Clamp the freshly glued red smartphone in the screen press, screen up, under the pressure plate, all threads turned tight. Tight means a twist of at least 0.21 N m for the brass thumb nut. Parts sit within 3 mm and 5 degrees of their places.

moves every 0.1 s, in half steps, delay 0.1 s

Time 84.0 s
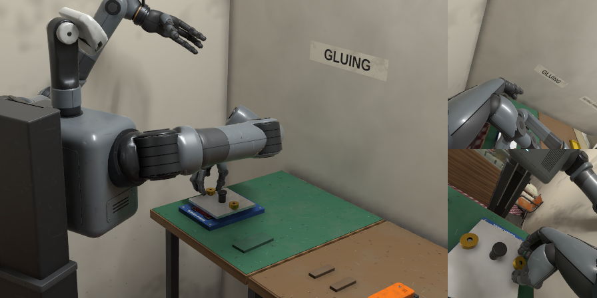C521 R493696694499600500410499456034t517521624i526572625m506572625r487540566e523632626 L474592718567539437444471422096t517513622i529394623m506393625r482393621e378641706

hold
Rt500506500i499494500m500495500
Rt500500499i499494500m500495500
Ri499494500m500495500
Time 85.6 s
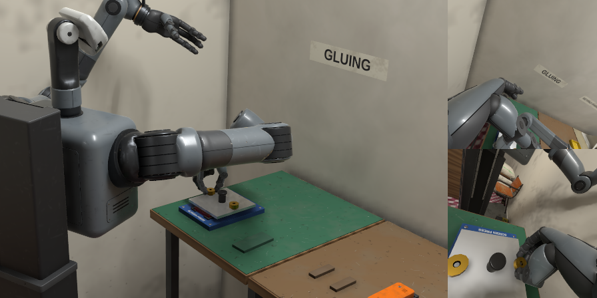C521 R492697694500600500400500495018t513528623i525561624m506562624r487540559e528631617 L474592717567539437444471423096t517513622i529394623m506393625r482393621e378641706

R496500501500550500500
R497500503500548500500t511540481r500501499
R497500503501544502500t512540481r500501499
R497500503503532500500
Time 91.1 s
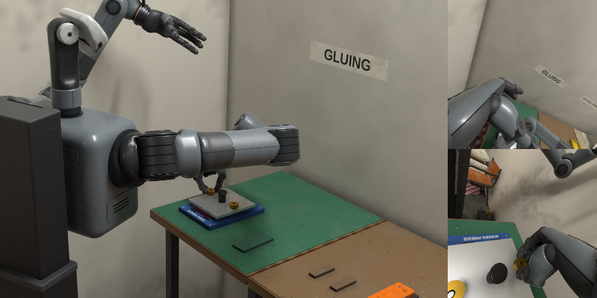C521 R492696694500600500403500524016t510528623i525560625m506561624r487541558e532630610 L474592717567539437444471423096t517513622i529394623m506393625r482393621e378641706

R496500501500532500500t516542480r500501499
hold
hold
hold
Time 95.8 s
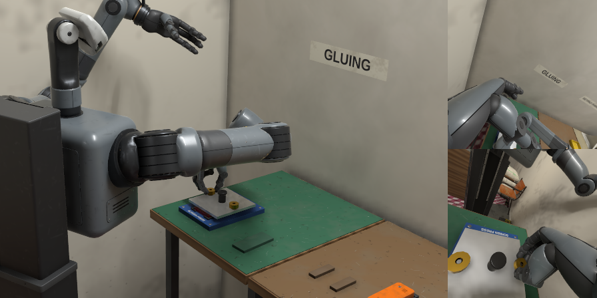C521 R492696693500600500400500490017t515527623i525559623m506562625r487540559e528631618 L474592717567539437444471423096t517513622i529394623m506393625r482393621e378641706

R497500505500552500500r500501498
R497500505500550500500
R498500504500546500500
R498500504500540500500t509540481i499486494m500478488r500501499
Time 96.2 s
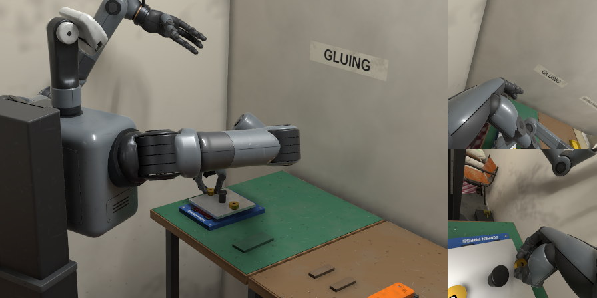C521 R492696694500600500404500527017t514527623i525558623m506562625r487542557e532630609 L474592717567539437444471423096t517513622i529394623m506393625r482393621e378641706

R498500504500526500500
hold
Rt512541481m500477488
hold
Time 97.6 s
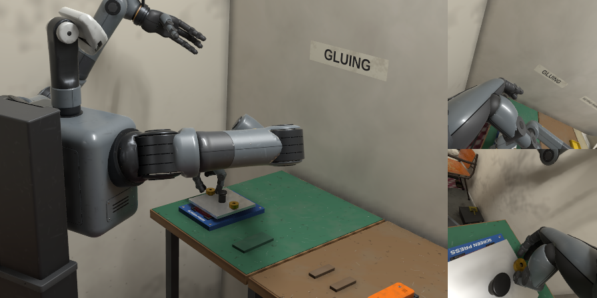C521 R492696694500600500409500541033t514520623i525568624m506570625r487541560e534628606 L474592718567539437444471422096t517513622i529394623m506393625r482393621e378641706

Rr500499505
Rt501502500r500499504
Rr500500503
hold
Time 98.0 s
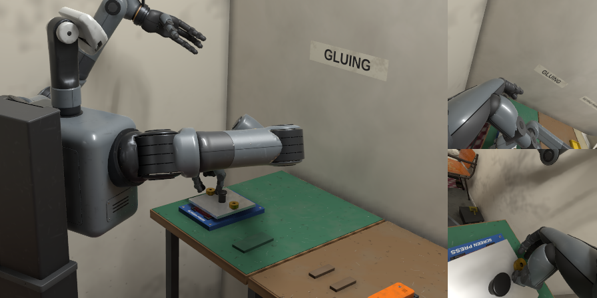C521 R492696694500600500409500541034t516521623i526572624m506572625r487540566e534628606 L474592718567539437444471422096t517513622i529394623m506393625r482393621e378641706

hold
R502500499500470500500
R502500499500438500500
R503500500500422500500
R503500503500418500500
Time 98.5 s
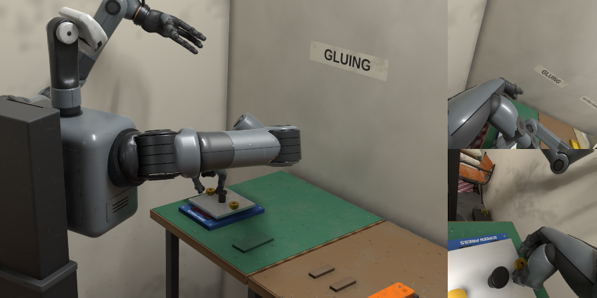C521 R492697694500600500402500520034t516521623i526572624m506572625r487540567e532630610 L474592717567539437444471422096t517513622i529394623m506393625r482393621e378641706

R501500502500420500500
R503498500500430500500
R502498499499458498500
R502498499499486498500
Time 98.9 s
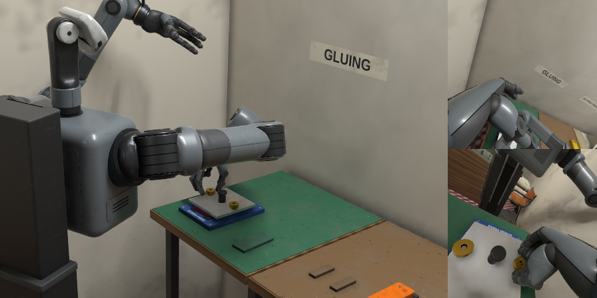C521 R492697694499600500407500463034t516521623i526572624m506572625r487541567e524632624 L474592718567539437444471422096t517513622i529394623m506393625r482393621e378641706

hold
hold
Rt500502500i500498500m500497499
Rt500504500i500496500m500494499
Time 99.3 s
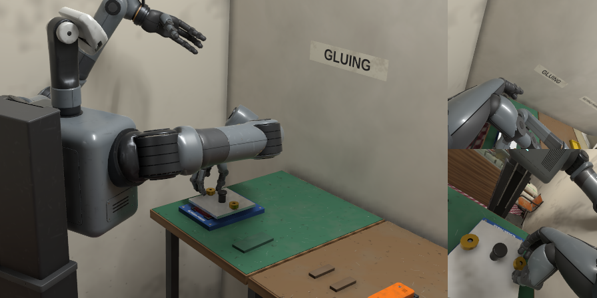C521 R493696694500600500410500457034t516521623i526572624m506572625r487541567e523632625 L474592718567539437444471422096t517513622i529394623m506393625r482393621e378641706

Ri500496500m500495500
Rt500504500i500496500m500496500
Rt500503500i500496500m500496500
Rt500503500i500496500m500495500
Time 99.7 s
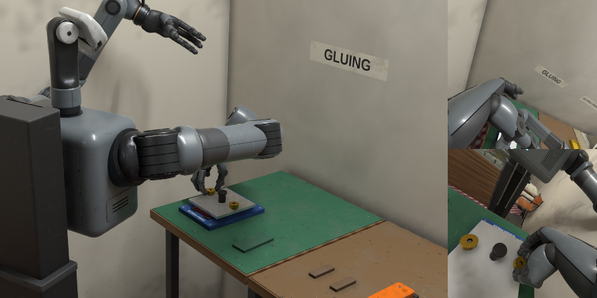C521 R493696694500600500410500457026t516525623i525568625m506566624r487541567e523632625 L474592718567539437444471423096t517513622i529394623m506393625r482393621e378641706

Rt500498500i500496500
Ri500495500m500501500
Rt501508498i500497499m500497498
Rt503524493i499490496m500489495r500500497
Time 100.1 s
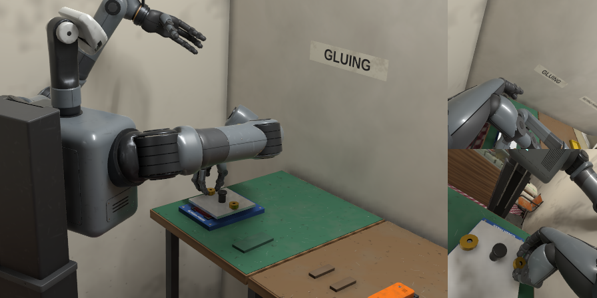C521 R492696694500600500410500457023t516524623i525563625m506564625r487541567e523632625 L474592718567539437444471423096t517513622i529394623m506393625r482393621e378641706

Rt503531490i499486495m500485494
Rt503528490i499486495r500500497
R499500498500502500500r500500497
R497500500500516500500r500500497
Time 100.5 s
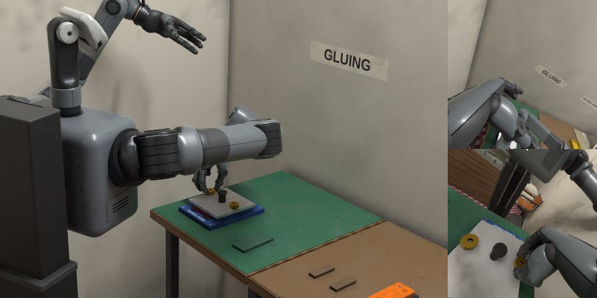C521 R493696694500600500410500457018t517528623i525562624m506562624r487541564e523632625 L474592718567539437444471423096t517513622i529394623m506393625r482393621e378641706

R497500500500532500500r500500497
R497500500500542500500t505532487i499485494m500485493r500500497
R496500501500548500500t507535485i499483493m500482491
R496500501500552500500t509539482i499482492m500480490r500501497
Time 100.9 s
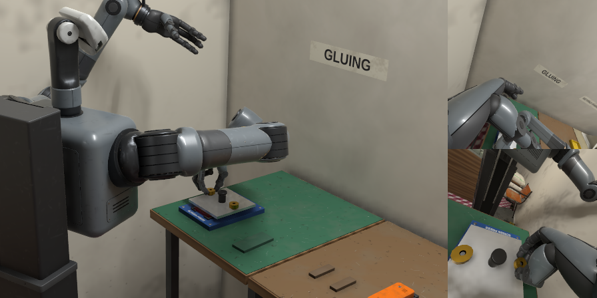C521 R493696694500600499402500480018t512528623i525561624m506563624r487541560e526632621 L474592717567539437444471423096t517513622i529394623m506393625r482393621e378641706

R494500502500554500500t511539482e524488457
R494500502501552502500t514539482i499483493
R494500500501550502500m500482491r500501499
R496500498500546500500
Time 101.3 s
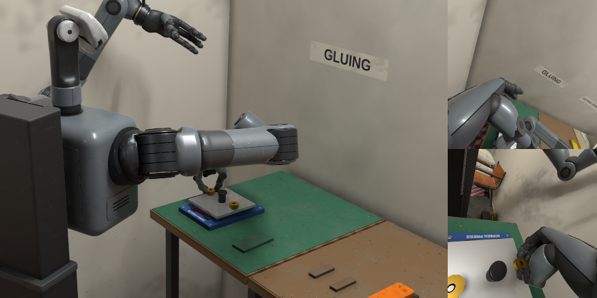C521 R492696694500600500402500519016t508528622i525560623m506561624r487542557e531630612 L474592718567539437444471423096t517513622i529394623m506393625r482393621e378640706

R496500498500540500500t518540482r500501499
R495500497500524500500
R495500497500510500500t520540481
hold
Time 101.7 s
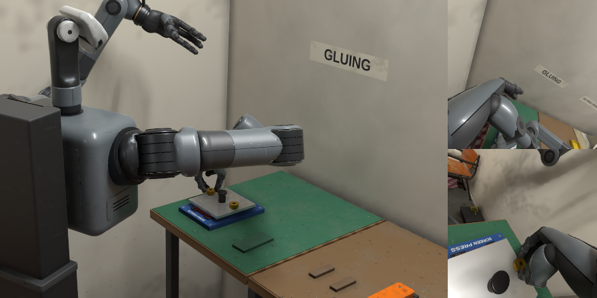C521 R492696695500600500408500540015t506529622i525560623m506560624r486543556e534629606 L474592718567539437444471423096t517513622i529394623m506393625r482393621e378641706

Rt522540481
Rt516531489i499487496m500488494
Rt507511498i500496499m500496498
Rt500499500i500501500m500501500
Rt500499500
Rt501499500i500502500m500502500
Rt502499500i500502500m500503500 L499498498
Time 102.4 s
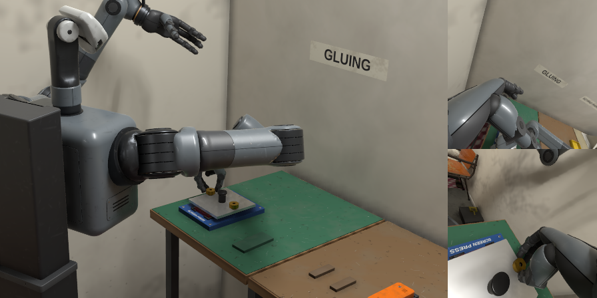C521 R492696695500600500409500541019t504526622i525561624m506561624r486543556e534629606 L474592718567539437444471423096t517513622i529394623m506393625r482393621e378641706

Rt504496500i501506500m500507500r500499502
Rt509494501i501509501m500510501r500499505
Rt511496501r500497506
Rt509499501r500498506
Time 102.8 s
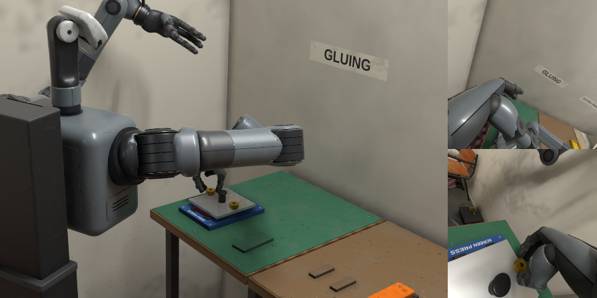C521 R491696694500600500409500541030t508521622i525567624m506568624r487542558e534628605 L474592718567539437444471423096t517513622i529394623m506393625r482393621e378640706

Rt504501500r500499505
Rt501502500i500501500r500500504
hold
hold
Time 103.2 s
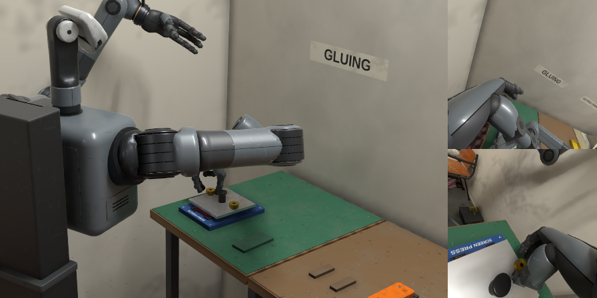C521 R491696694500600500409500541035t517520623i526571625m506572625r487540565e534628605 L474592718567539437444471423096t517513622i529394623m506393625r482393621e378640706

R500494500t500494500i501506500m500506500
R500488500t500489500i501512500m500512500
R500476500t500484500i502516500m500516500
R500460500i501512500m500512500
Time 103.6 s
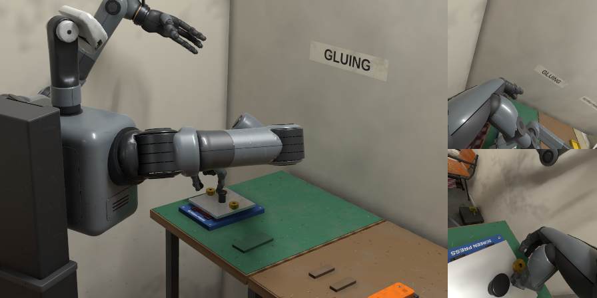C521 R492695694500600500409500541050t516514623i527580625m506580625r487540566e534628605 L474592718567539437444471423096t517513622i529394623m506393625r482393621e378640706

R500430497t500492500m500507500
R498406488
R490402464
R486416443
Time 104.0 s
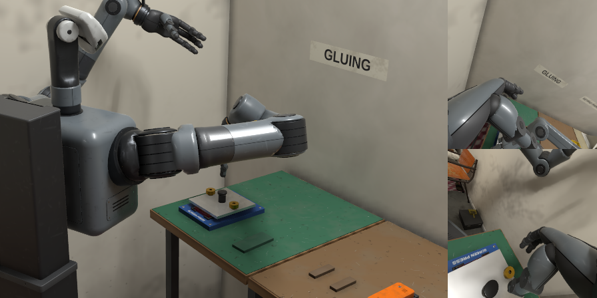C521 R491678692500600500409500541070t516503623i527589625m506590625r487540566e535622603 L474592718567538437444471423096t517513622i529394623m506393625r482393621e378640706

R489444447
R491470461
R494488481
hold
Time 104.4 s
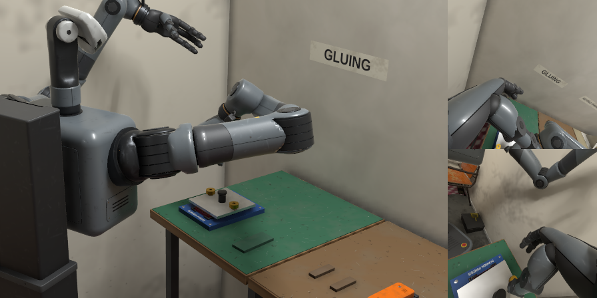C521 R489668682500600500409500541070t516503623i527589625m506590625r487540566e536615593 L474592717567539437444471423096t517513622i529394623m506393625r482393621e378640706

hold
R500500500
hold
hold
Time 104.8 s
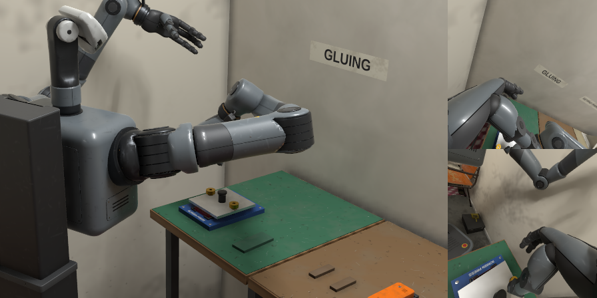C521 R489668682500600500409500541070t516503623i527589625m506590625r487540566e537615592 L474592718567539437444471423096t517513622i529394623m506393625r482393621e378640706

hold
hold
hold
hold
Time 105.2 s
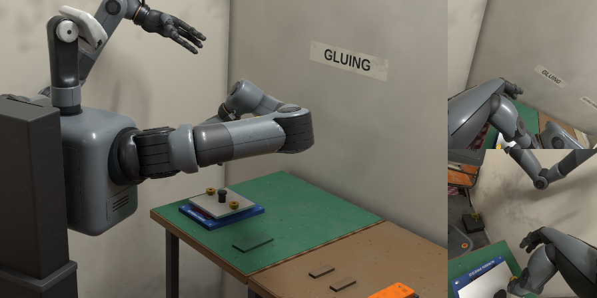C521 R489668682500600500409500541070t516503623i527589625m506590625r487540566e537615592 L474592718567539437444471423096t517513622i529394623m506393625r482393621e378640706

hold
hold
hold
hold
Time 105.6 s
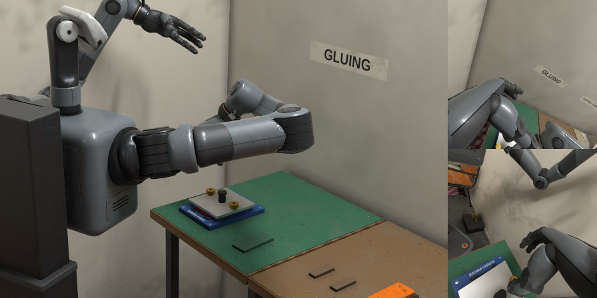C521 R489668682500600500409500541070t516503623i527589625m506590625r487540566e537615592 L474592718567539437444471422096t517513622i529394623m506393625r482393621e378640706

done
